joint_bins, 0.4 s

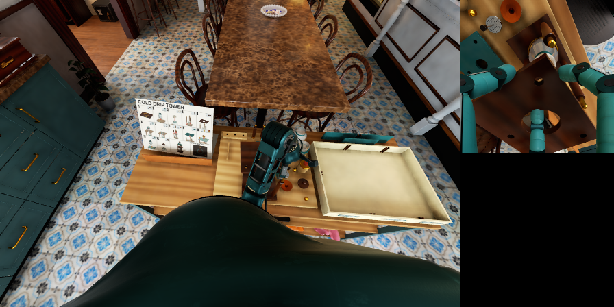R joints 36 19 127 -27 -112 -157, 359 -255 280, 1 0 -100, -23 97 0, 61, tips 0 -38 152, 31 18 151, -36 21 152. Torso joints 769. Base. Head -11 59. Camera 97 -13 869, 51 -10 -85, -19 -98 0

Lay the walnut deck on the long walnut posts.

140 116 137 130 133 128 79 128 128 128 129 129 129 128 128 128 128 128 128 128 128 128
